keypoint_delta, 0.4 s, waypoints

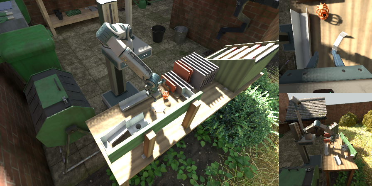R 101 838 682, 9 98 19, 63 9 -78, 42. Base. Camera 965, 1 75 66, 100 -1 0

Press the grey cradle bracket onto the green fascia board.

R567498546421498436454507478 B500500500
